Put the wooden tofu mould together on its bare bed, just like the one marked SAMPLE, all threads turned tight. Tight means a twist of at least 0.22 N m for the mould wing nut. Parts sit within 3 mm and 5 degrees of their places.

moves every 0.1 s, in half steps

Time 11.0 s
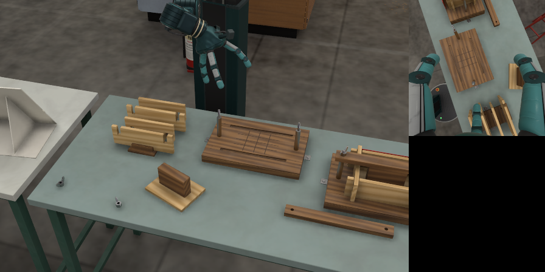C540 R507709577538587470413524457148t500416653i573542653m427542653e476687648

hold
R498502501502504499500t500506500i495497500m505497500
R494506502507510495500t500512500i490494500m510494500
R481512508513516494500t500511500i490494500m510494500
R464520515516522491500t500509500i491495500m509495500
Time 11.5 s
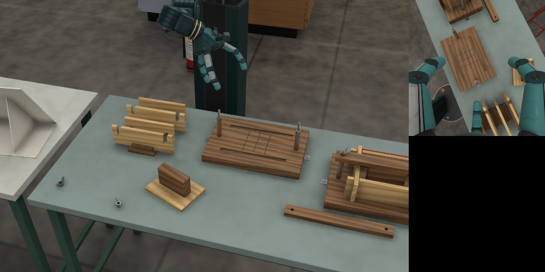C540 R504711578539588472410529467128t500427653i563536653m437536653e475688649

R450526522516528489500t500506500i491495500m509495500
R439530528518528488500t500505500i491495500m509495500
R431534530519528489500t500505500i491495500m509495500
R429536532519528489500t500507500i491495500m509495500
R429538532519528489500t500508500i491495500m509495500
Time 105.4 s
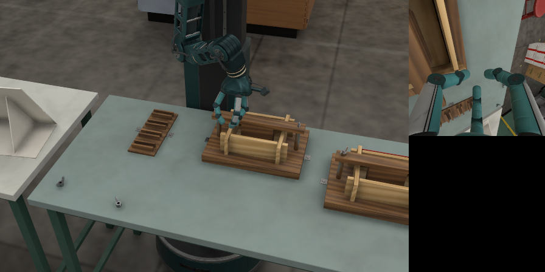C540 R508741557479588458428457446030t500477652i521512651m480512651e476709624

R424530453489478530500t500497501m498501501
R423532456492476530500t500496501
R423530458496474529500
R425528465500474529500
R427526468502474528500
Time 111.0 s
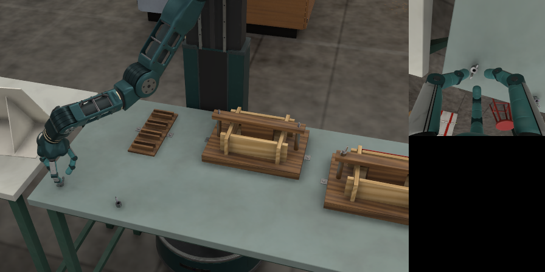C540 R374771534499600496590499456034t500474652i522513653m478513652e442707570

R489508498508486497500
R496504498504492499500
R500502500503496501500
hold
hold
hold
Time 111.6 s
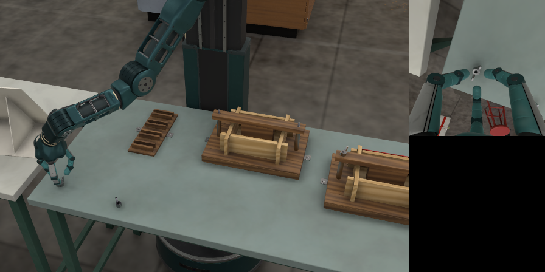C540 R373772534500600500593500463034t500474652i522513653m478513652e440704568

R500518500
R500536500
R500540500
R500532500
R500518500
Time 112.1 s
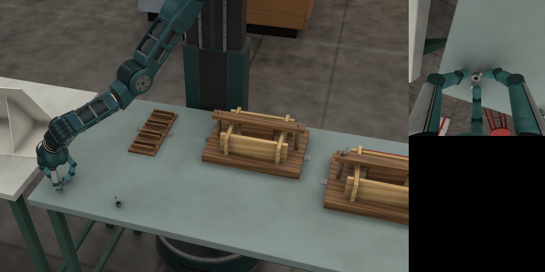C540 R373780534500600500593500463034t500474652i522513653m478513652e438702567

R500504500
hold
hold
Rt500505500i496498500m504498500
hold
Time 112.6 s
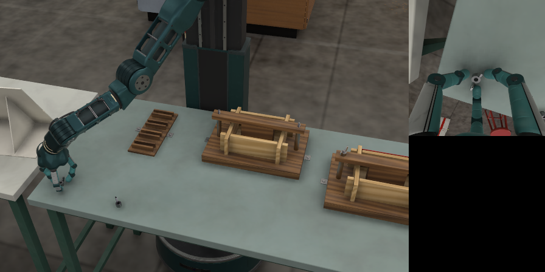C540 R373780534500600500593500463030t500477652i520512652m479512652e438702567

Rt500505500i496498500m504498500
Rt500505500i496498500m504498500
Rt500505500i496498500m504498500
Ri496498500m504498500
Rt500503499i496498499m504498499
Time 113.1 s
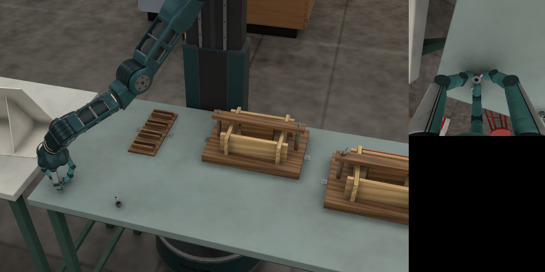C540 R373780534500600500593500463018t500483653i515509653m485509653e438702567

Rt500506497i493496496m507496496
hold
Rt500507497i494496497m506496497
Ri496497498m505497498
Rt500506498
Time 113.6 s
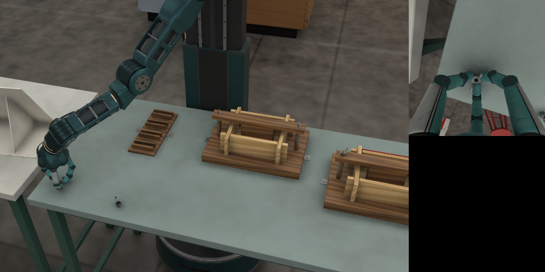C540 R373780534500600500593500463014t500484652i513507651m487508651e438702567

hold
R500496500
R500486500e501488502
R500470500e500470500
R500454500e501460502
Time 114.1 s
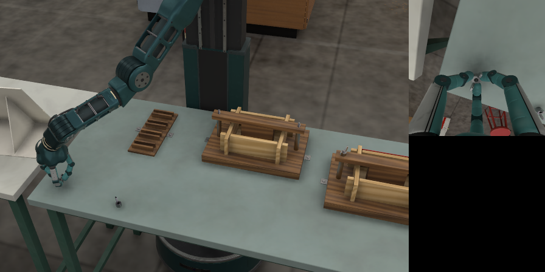C540 R373775534500600500593500463014t500484652i513507651m487508651e438699567

R501446502e503462505
R501448502t500507497i496497499m504496498e502462503
R500456500i497497499m504496498e500458500
R500460500i496496499m504496498e500458500
R500462500i496496498m504496498e500458500
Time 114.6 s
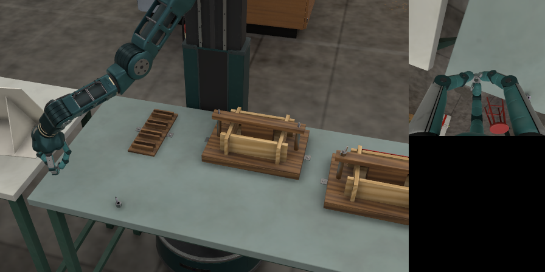C540 R373763534500600500593500463014t500484652i513507652m487508651e439688567

R500460500i496496498m504495498e500458500
R500458500i497496498m504495498e500458500
R500462500i497496498m504495498e499456498
R502474499i497496498m504495498e495454496
R500488500i497496498m504495498e496472498
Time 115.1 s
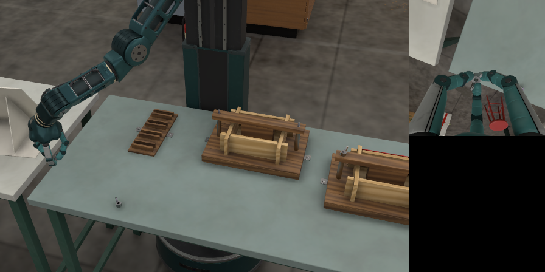C540 R373754534500600500593500463014t500484652i513507652m487508652e439677567

Ri497496498m503495498
R500500500t500506497i498496498m503495498
Ri498497498m503496498
Ri498497498m502496498
R503500498500498500500t500507497i498496498m503495498
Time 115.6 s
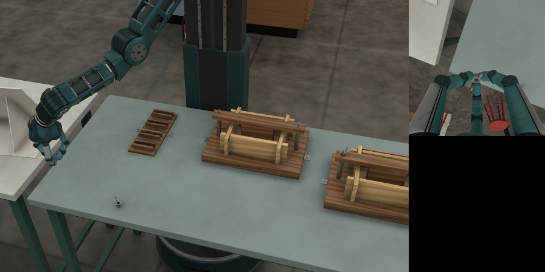C540 R373754534500600500593500463014t500484652i513507652m487508652e438676567

R514500493498492501500i497496498m503495497
R531500486495484503500i497496499m503495498
R557500480491474504500i497496499m503495498
R580496479489468505500i497496498m503495498
R596490480488464508500i497496498m503495498
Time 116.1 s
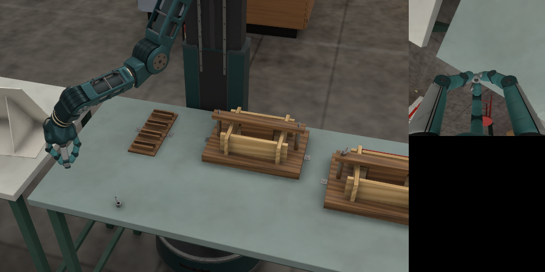C540 R386753530497600493599502483014t500484652i513507652m487508652e452688574

R601486484490464510500i498496498m503495498
R605484491488466508500i498496498m503495498
R609484493488466508500i498496498m503494498
R609482496491466508500i498496498m503494498
R610482497491466508500i498496499m503494498
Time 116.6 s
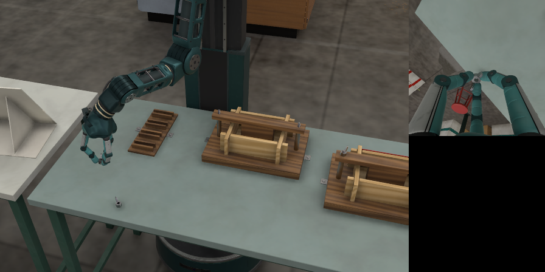C540 R415748527491598482598511514014t500484652i513507651m487508652e475700590

R609482500494466509500i498496499m503494498
R610482502494466509500i498496499m503494498
R610482504496468508500i498495498m503495498
R609484507496468508500i498495498m502495498
R609486510497468509500i498495498m502495498
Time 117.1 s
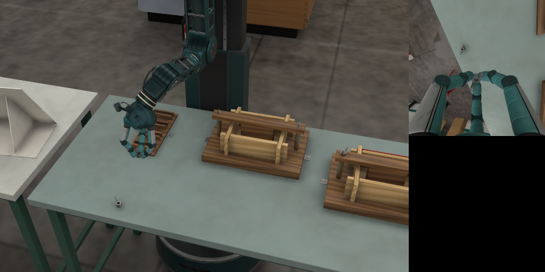C540 R444744528489596475588521542014t500484652i513507652m487508652e489702609

R608486513498468508500i498495499m503495498
R610486514500468507500i498495499m503494498
R610488514502468506500i498495499m503494498
R608488516502468506500i498495498m503495498
R609490517502468506500i498495498m503495498
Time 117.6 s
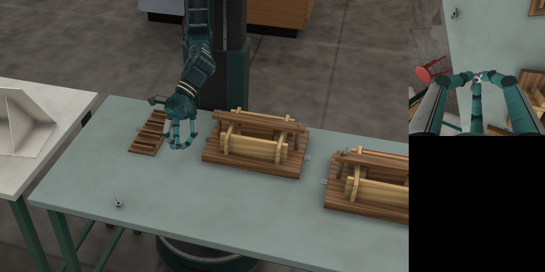C540 R473740533488595472570528566014t500484652i513507652m487508652e486700625

R610492522505466507500i498495498m502495498
R608492523506466505500i498495498m503495498
R609492524506468505500i498495498m503495498
R609494524506468505500i498495498m503494498
R609496527508466504500i499495498m503494498
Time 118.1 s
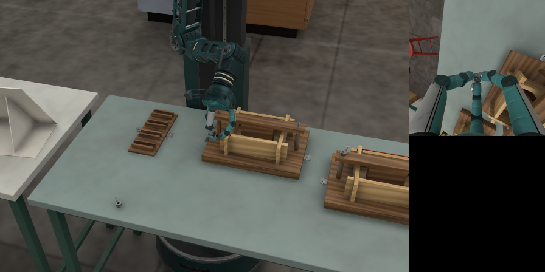C540 R502737540490596473545529585014t500484652i513507652m487508652e475700622

R608496530509466503500i499495498m503494498
R609496532509466503500i498495499m503495498
R609500532509466503500i498495499m503495498
R609502534511464502500i498495499m503495498
R607502536513464501500i498495498m503495498
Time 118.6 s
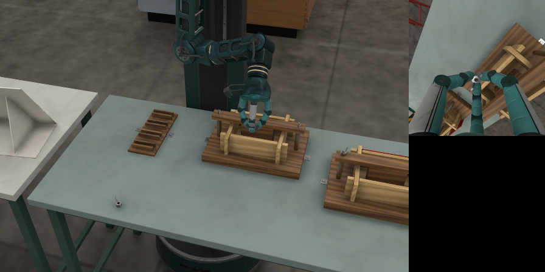C540 R530737549494597478514522596014t500484652i513507652m487508652e479702610

R604502538513464501500i498495498m502495498
R601504537513464501500i498495498m502495498
R594506537513464501500i499495498m502495498
R588508536512464499500i499495498m503495498
R580510535513464498500i499495498m503494497
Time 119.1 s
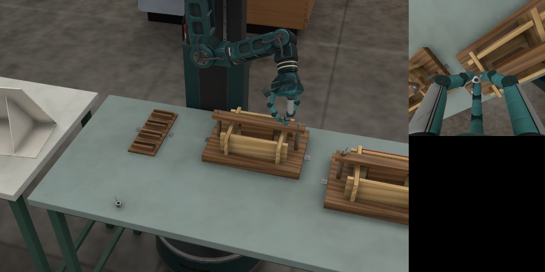C540 R555738559498599487481512597014t500484652i513507652m487508652e492702604

R569512530513464498500i498495499m503494498
R552512523512466496500i498495499m503495498
R536512517511470498500i498495499m502495498
R521510510508478497500i498495498m503495498
R511508505506486498500i498495498m503495498
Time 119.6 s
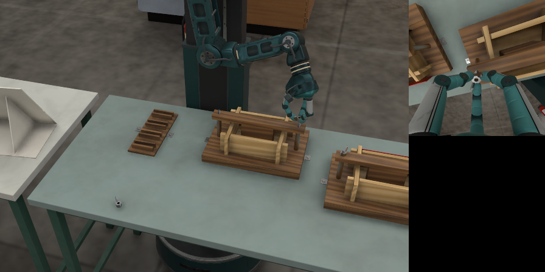C540 R566741565501600497456503590014t500484652i513507652m487508652e497702602

Ri498495498m503495498
Ri499495498m503495498
Ri499495498m503495498
Ri498495498m503495498
Ri498495499m503495498
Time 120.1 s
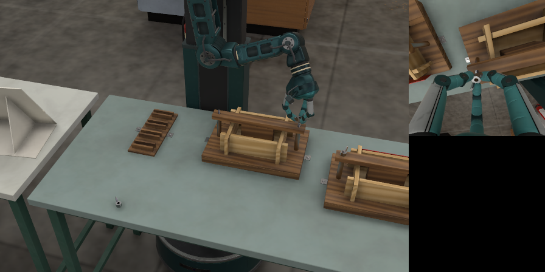C540 R567742565502600498455503589014t500484652i513507652m487508652e497702602

R500502500502500499500i498495499m503495498
R500506500504500499500i498495499m503495498
R500508500504500499500i498495498m503495498
R502508499i498495498m503495498
R500508500i498495498m503495498
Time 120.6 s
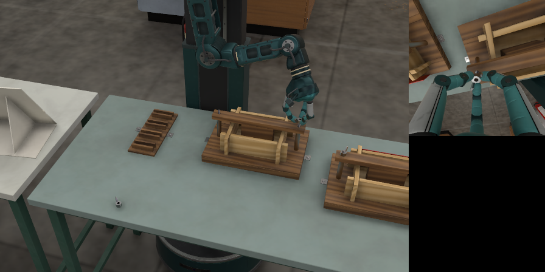C540 R567744565502600500455501589014t500484652i513507652m487508652e497702602

R500508500i499495498m503495498
R500508500i499495498m503495498
R500510500i499495499m503495498
R500510500i498495499m503495498
R500508500i498495499m503495498
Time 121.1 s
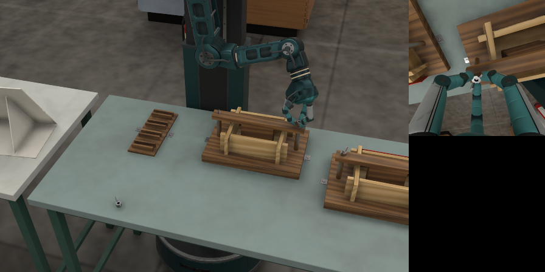C540 R567746565502600500455501589014t500484652i513508652m487508652e497702602

R500506500i498495498m503495498
R500504500i498495498m503495498
R500502500i498495498m503495498
Ri498495498m503495498
Ri499495499m503495498
Ri499495499m503495498
Rt500505498i499496499m502496499
Rt500502499i499499499m501499499
Rt500499500i501500500m499500500
Rt500499500i501501500m499501500
Rt500498500i502501500m498501500
Rt500498500i502501500m497502500
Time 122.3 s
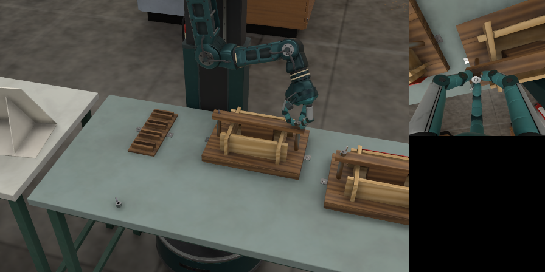C540 R567747565502600500455501589018t500481653i514508652m485509652e496702602

Rt500494500i506503500m494503500
Rt500489500i511506500m489506500
Rt500488500i512507501m489507501
hold
hold
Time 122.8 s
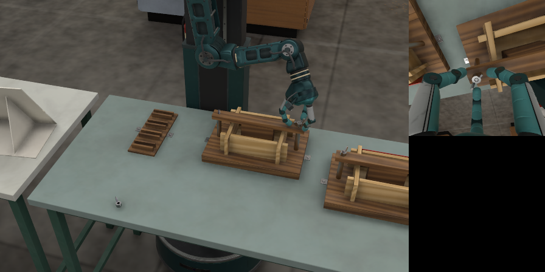C540 R567747565502600500455501589046t500468653i527515653m473515653e496702602

Ri502501500m498501500
hold
hold
R490496492499500503500
R485492486501500504500
R500494476
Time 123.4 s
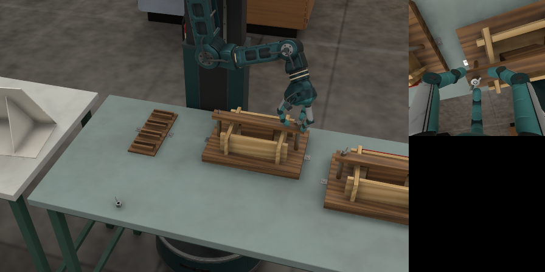C540 R565746563500600500455500589048t500468653i528516653m472516653e496702602

R517498464
R511500449498500501500
R491500441
R462500458
R440500488m504498499
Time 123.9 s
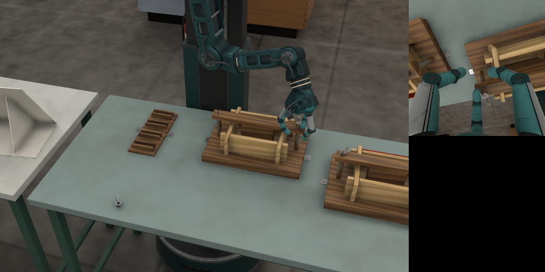C540 R562746552500600500455500589050t500468653i528516653m469518653e499701599

R445500526m505497499
R465500555
R504502563m503498499
R541504549
R562504513m497502501
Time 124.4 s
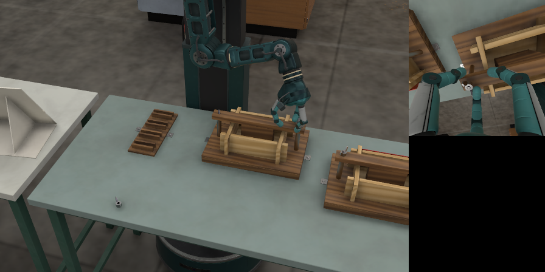C540 R560745562500600499455501589044t500468653i528516653m477513651e493702603

R559504476m495503502
R531500447m495503502
R496500435m497502501
R459500455
R438498487m502499499
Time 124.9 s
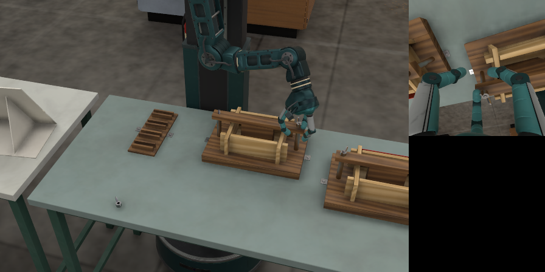C540 R562746551500600500455500589051t500468653i528516653m467519654e499701599

R442500525m504498499
R467500554m505497498
R504502563m504498499
R540504550
R561504514
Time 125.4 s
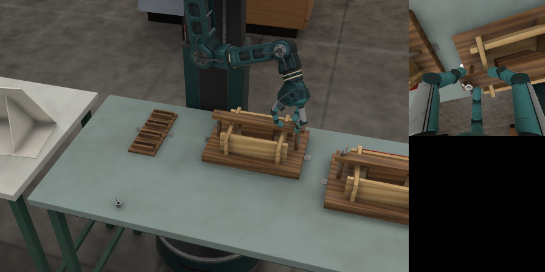C540 R560746562500600499455501589045t500468653i528516653m476514651e493702603

R559502476m496502501
R532500448m496502501
R497500436
R459500455
R438498484
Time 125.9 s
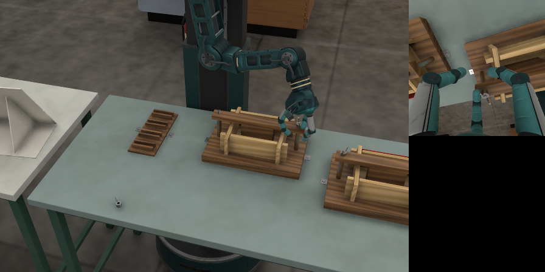C540 R564746552500600500455500589050t500468653i528516653m469518653e499701599

R442500525
R466500553m504498500
R503502561m502499500
R540504550
R560504517
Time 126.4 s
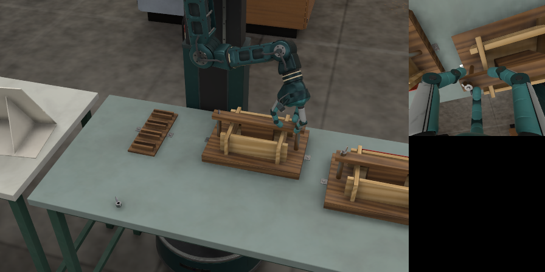C540 R561746562500600500455500589045t500468653i528516653m476514651e493702603

R560502478m496502501
R534500447m496502501
R500500437m498501501
R461500454
R438498484
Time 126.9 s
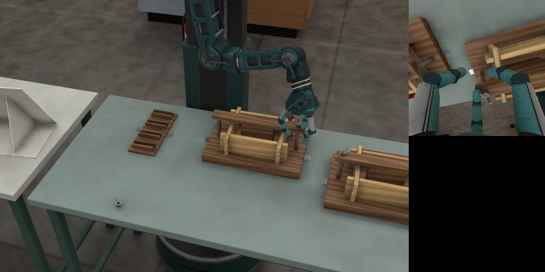C540 R563747551500600500455500589051t500468653i528516653m468519654e499701599

R441500524m504498499
R463500552m505497498
R500502560
R535504551
R554504519
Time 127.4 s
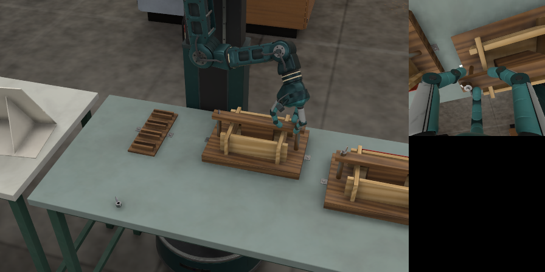C540 R559746562500600500455500589045t500468653i528516653m476514651e492702603

R555502489m496502502
R538500471m496502502
R518498470m497502501
R503498491
R498498511
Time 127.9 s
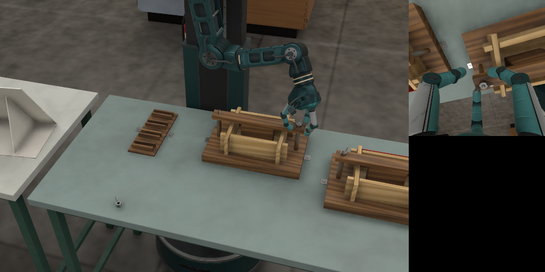C540 R567747559500600500455500589050t500468653i528516653m469518653e500701600

R497500514m504498499
hold
hold
hold
R505498507500486500500t500506500i495497500m505497500
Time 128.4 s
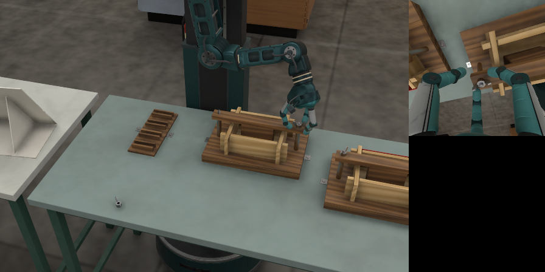C540 R567747560500600500454500589048t500468653i528516653m472516653e499702601

R509498513500474500500t500511500i490494500m510494500
R506500513500476500500t500503499i496498499m503498499
R505500507502484499500t500505498i493496497m507496497
R502500503502492499500t500503500i497498500m503498500
R501500502500496500500t500502500i498499500m502499500
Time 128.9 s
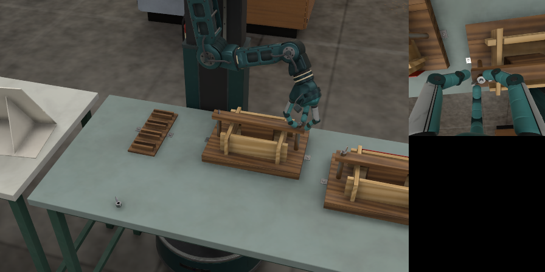C540 R568746563500600500441500581029t500477651i519511651m480511651e498702601

R500500500t500502499i497498499m503498499
Rt500501501i499500501m501499501
Rt500502500i498499500m502499500
Rt500499501i501501501m499501501
R500500500500502500500t500501499i498499499m502499499
R499500498500512500500t500500501i501500501m500500501
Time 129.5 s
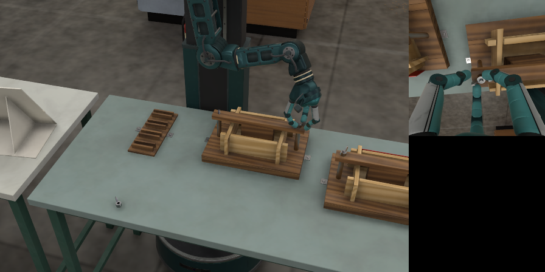C540 R568746563500600500440500580025t500478652i518510652m482510652e498702601

R498500497500522500500
R498500497500530500500t500500501
R499500498500534500500
R497500499500536500500
R497500499500536500500
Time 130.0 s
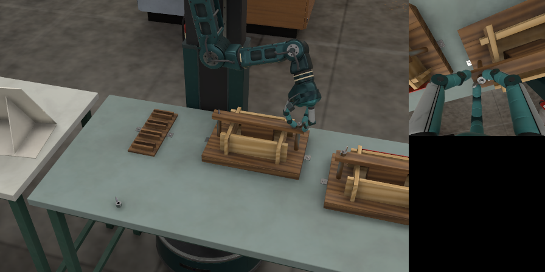C540 R568747562500600500464500593026t500479653i518511653m481511653e500701601

R497500499500536500500m501499499
R497500499500536500500
R498500501500536500500i500500499
R498500501500536500500m503498498
R498500501500536500500
